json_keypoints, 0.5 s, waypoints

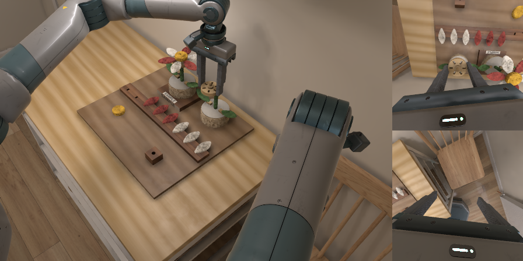R 681 29 277, 0 0 -100, 0 -100 0, 128. L 605 530 177, 0 -1 -100, -73 68 0, 57. Base. Camera 495 -268 862, 6 67 -74, 100 -8 0
{"right": {"points": [681.2, 29.6, 397.5, 680.9, 103.3, 277.3, 680.9, -44.7, 277.6]}, "left": {"points": [605.8, 530.7, 296.8, 577.0, 556.4, 176.8, 633.4, 503.6, 176.8]}, "base": [0.0, 0.0, 0.000]}

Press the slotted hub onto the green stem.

{"right": {"points": [681.0, 29.8, 397.2, 681.1, 103.6, 277.0, 681.2, -44.4, 277.3]}, "left": {"points": [622.6, 548.6, 294.5, 599.9, 568.7, 174.6, 644.0, 527.7, 174.4]}, "base": [0.7, 0.2, -0.001]}
